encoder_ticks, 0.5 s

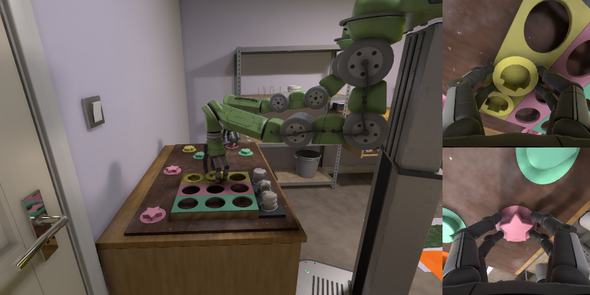R joints 11 38 29 26 38 -115 61, 652 -309 32, 0 0 -100, 83 -56 0, 47, tips 18 -32 147, 18 31 147, -18 32 147, -18 -32 147. L joints -4 -9 80 33 47 -130 15, 531 162 61, 0 0 -100, -81 59 0, 71, tips 18 42 147, 18 -44 146, -18 -45 146, -18 43 147. Torso joints 719. Base. Camera 171 895 456, 39 -86 -33, -91 -40 -3
2174,2484,2383,2340,2479,745,2738,47,18,-32,147,18,31,147,-18,32,147,-18,-32,147,1997,1943,2959,2420,2582,571,2222,71,18,42,147,18,-44,146,-18,-45,146,-18,43,147,719,0,0,2048

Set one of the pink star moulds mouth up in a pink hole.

2174,2485,2382,2339,2479,745,2738,21,18,-18,145,18,17,145,-18,18,145,-18,-18,145,1997,1943,2959,2420,2582,571,2221,79,18,47,147,18,-50,146,-18,-50,146,-18,48,147,719,0,0,2048
